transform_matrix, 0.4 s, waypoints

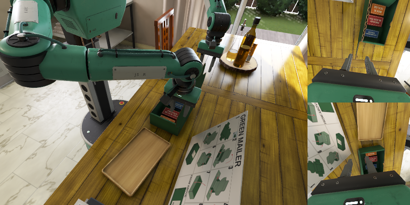R 671 -190 234, -3 10 -100, -100 -9 2, 41. L 641 137 233, -1 -11 -99, -100 -8 1, 40. Base. Camera 823 -590 688, -39 59 -70, 83 56 1
right matrix: 0.083 -0.996 -0.027 0.671 -0.992 -0.086 0.095 -0.190 -0.097 0.019 -0.995 0.234; gripper: 0.041
left matrix: 0.078 -0.997 -0.005 0.641 -0.991 -0.077 -0.111 0.137 0.110 0.014 -0.994 0.233; gripper: 0.040
base: 0.000 0.000 0.000

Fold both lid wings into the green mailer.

right matrix: 0.077 -0.996 -0.038 0.675 -0.992 -0.081 0.098 -0.186 -0.101 0.031 -0.994 0.188; gripper: 0.000
left matrix: 0.074 -0.997 -0.019 0.648 -0.991 -0.072 -0.111 0.145 0.109 0.027 -0.994 0.187; gripper: 0.000
